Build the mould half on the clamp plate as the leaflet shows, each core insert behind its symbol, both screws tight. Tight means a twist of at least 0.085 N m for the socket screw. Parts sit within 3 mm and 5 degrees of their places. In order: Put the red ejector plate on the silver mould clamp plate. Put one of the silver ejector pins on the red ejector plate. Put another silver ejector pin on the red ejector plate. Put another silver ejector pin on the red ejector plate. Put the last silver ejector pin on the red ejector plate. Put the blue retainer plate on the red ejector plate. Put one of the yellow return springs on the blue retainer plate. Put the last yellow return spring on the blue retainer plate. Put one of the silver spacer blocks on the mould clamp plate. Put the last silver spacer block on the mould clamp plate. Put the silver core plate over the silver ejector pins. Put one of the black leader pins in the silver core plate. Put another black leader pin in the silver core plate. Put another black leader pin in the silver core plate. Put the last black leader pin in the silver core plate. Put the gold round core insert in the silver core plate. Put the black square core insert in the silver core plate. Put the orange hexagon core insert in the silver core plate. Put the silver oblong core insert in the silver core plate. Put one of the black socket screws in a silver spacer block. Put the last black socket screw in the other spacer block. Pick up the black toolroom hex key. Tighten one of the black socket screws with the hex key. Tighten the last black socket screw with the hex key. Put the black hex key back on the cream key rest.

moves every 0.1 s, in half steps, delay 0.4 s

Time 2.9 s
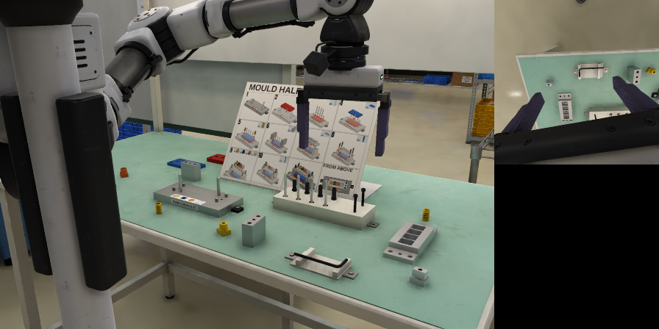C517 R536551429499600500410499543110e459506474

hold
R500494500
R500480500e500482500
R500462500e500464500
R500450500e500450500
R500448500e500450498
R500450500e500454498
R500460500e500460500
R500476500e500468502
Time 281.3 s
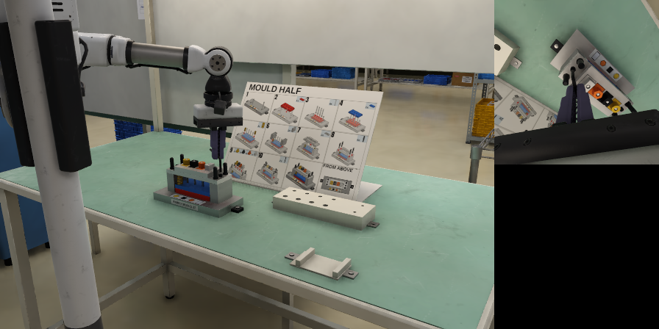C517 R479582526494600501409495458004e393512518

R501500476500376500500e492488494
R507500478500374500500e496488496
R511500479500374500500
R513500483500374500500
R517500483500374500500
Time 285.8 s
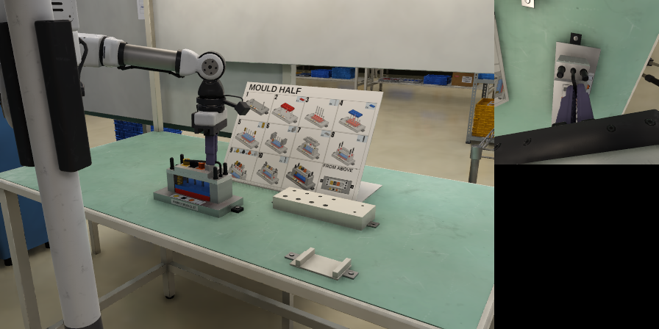C517 R476585523495600497466495406004e390512517

R522502505500618500500
R522502501500618500500
R522502497500616500500
R520502491500616500500
R517502487500614500500
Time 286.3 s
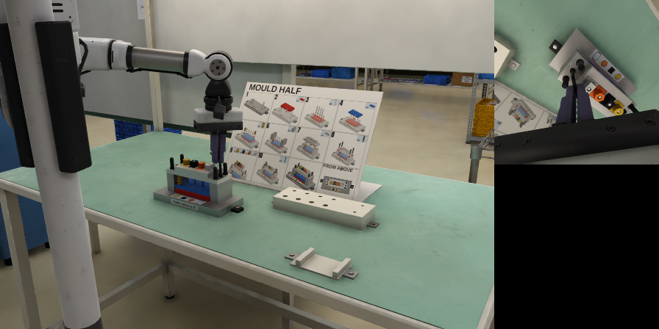C517 R481585527495600502401495490004e394515519

R513502487500596500500
R509502487498574500500
R505502490498562500500
R503502490498560500500
R501502488500560502500
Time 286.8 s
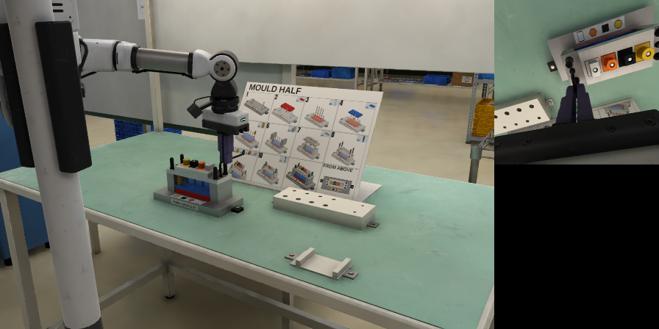C517 R486585525499600506434495575004e397516519

R501502488500556502500
R499502490500538502504
R500502494498518500500
hold
hold
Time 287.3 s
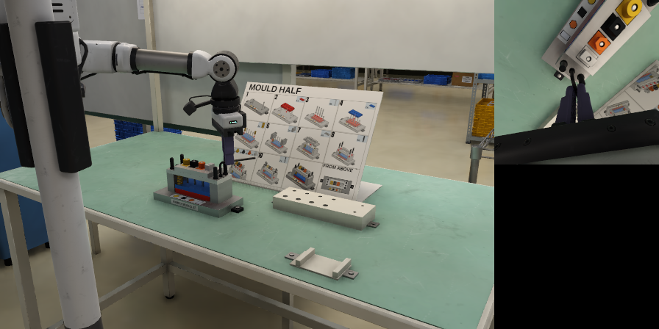C517 R487585523501600505479495598005e396517519

hold
hold
R498502500498484500500
R496502502498470500500
R496502504500474502500
R498502502500486502500
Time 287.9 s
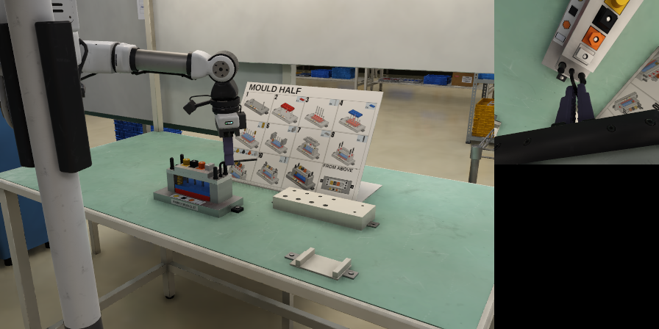C517 R487585522502600505486495599005e396517519

hold
hold
R502484498500496500500
R509468489498490498500
R538466468492468496500
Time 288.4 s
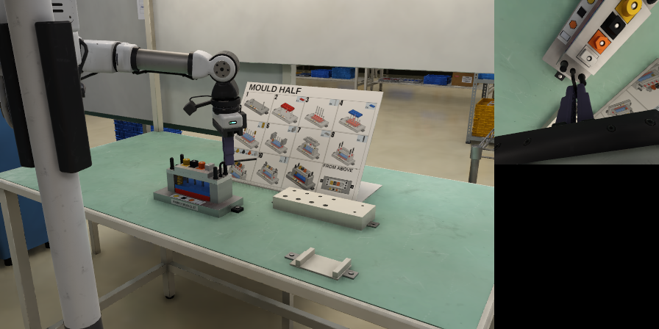C517 R487585523500600505471496596004e397517519

R565478443486446495500e557506513
R588492423483430491500
R594500415483424487500
R591506407483420485500
R587508403485418483500
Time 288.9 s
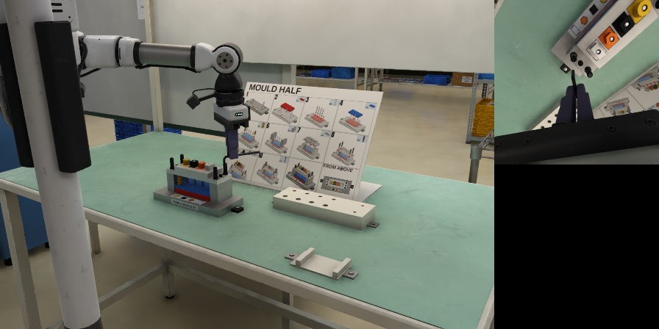C517 R493579517502600500453501588004e402515521

R583514402489418481500
R577516400491418480500
R571518396493418478500e572514498
R565520394497420478500e586512494
R556524393501420478500e603516487
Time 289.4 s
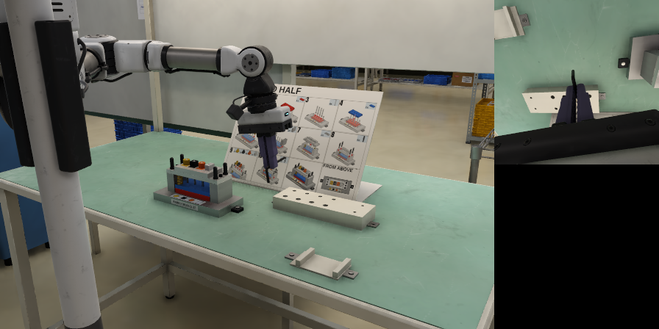C517 R516581494517598495409517537004e419518522

R548528393503418480500e629518471
R542530392505418480500e648526454
R534536392507418482500
R525540401509426483500
R516544417509436485500
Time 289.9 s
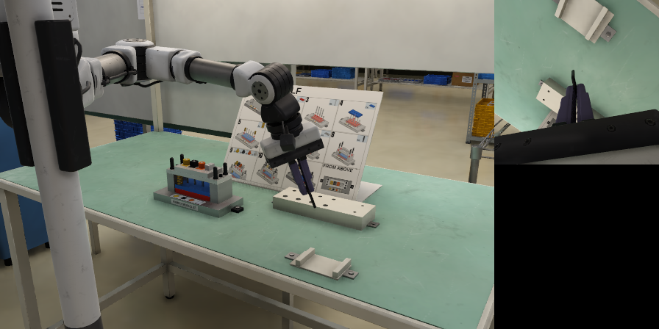C517 R530586470532594509408533478004e437521521

R509540445507456490500
R502534470506472496500
R499520490502486498500
R500508498
hold
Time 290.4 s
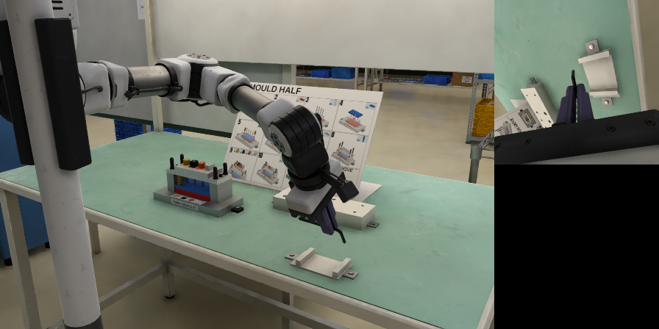C517 R537596446531587538445549432004e476531502

hold
R502508498502502502500
R502514496504504504500
R502516496
R500514498
R498512496
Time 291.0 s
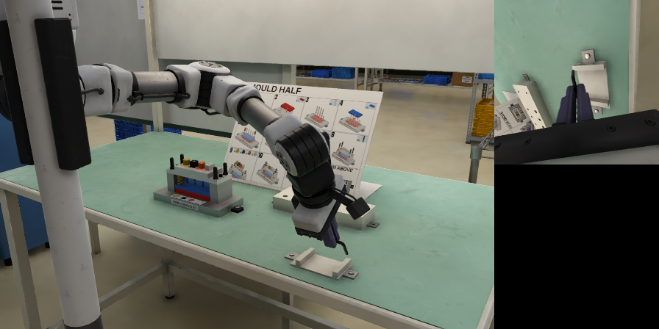C517 R537599445529587540450550429004e479533500

R496512494
R494510492
R494512492
R496510492
R496510494
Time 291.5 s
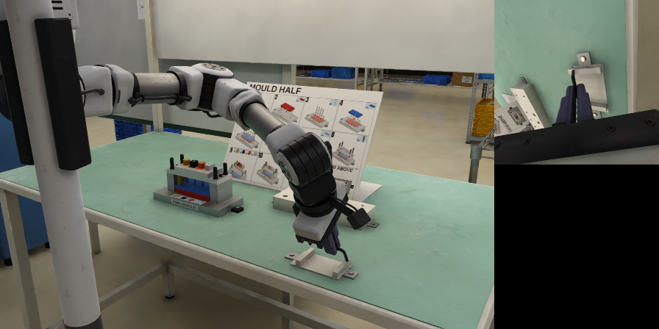C517 R537602444529586542448550431004e480534498

R498510494
R496512494
R498512496500500502505
R498512496
R498512496
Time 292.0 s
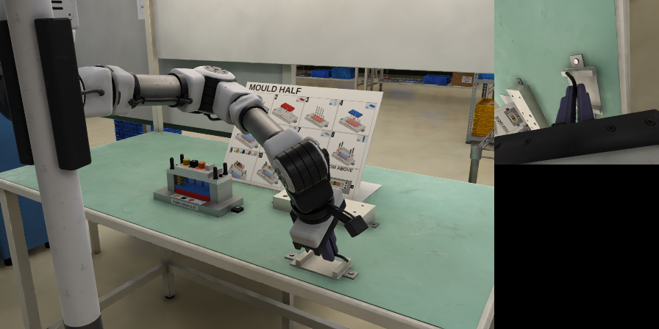C517 R535605442529586542448550431005e481535497

R498512496
R500512498
R500512500
hold
R500504500498500498500
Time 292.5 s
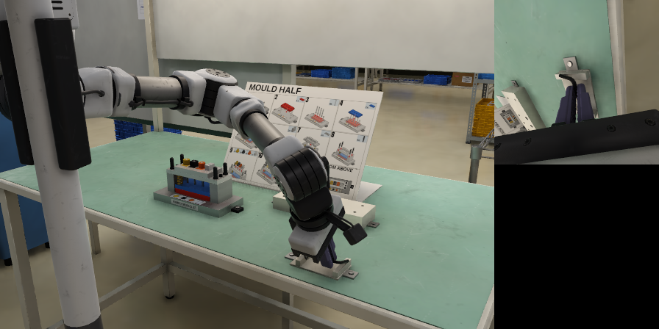C517 R535607441528587542447550431005e482537497

hold
hold
R500502500500500500510
R500502500500500500509
hold
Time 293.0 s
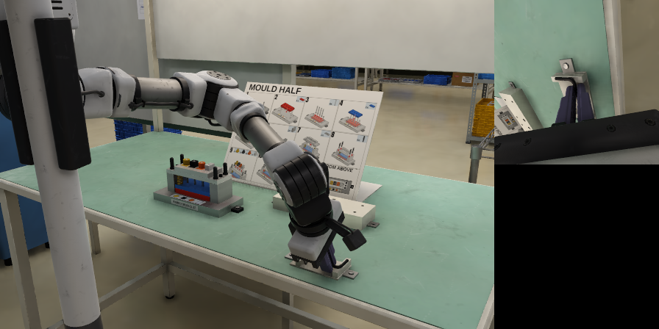C517 R535609441528586541447550431005e482538497

hold
hold
hold
hold
hold
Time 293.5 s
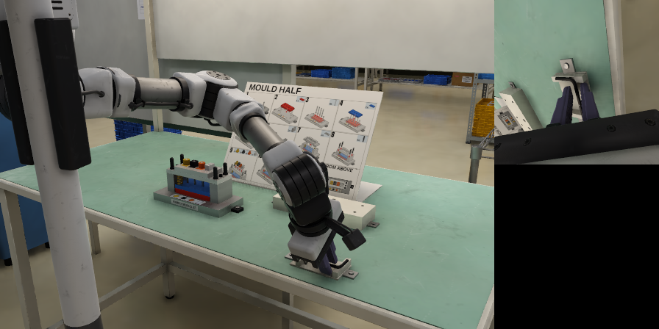C517 R535609441529586541447550431013e482538497

R494486492
R489470485498500502540
R487448483490500507540
R489436483481500513540e485488517
R489420487469500520540e471490528
R491410488461500528540e468490532
R491406490458500530540e471480526
R493414490459502528536e475466523
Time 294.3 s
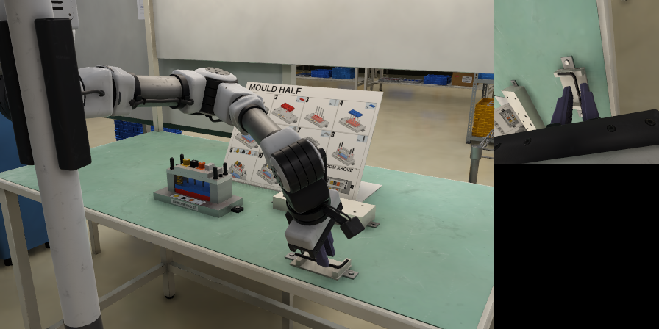C517 R533602438526589538446546429014e482536497

R496432492467502522500e483464517
R498454494477500515500e490480509
R498476498e496502502
Re498500502
hold
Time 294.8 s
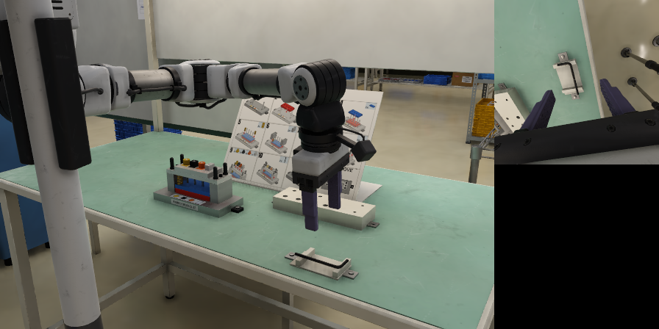C517 R531579435503600504439506421080e474529504

R500502500500500500500
hold
hold
hold
R500502500
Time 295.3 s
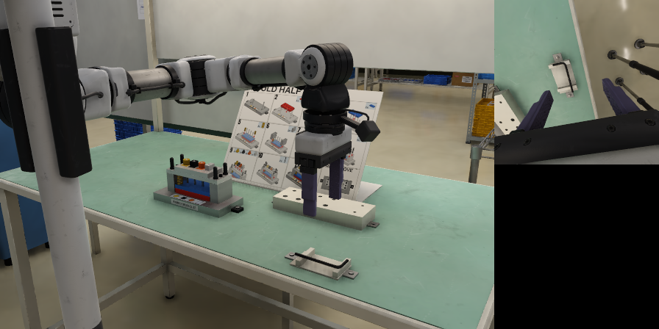C517 R530576434500600500440500420080e474529504

hold
hold
hold
hold
hold
